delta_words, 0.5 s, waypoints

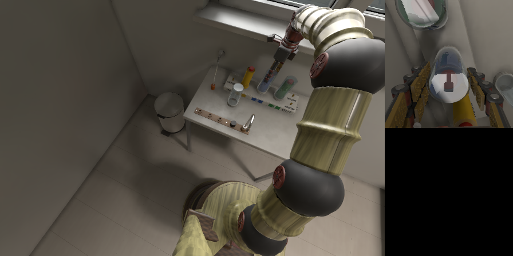R 400 624 595, 0 100 0, -64 0 -76, 56. Base. Camera 1504, 0 90 43, 100 0 0

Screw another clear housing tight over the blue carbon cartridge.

R right 1 down 1 cw 5 open 11 B500500500
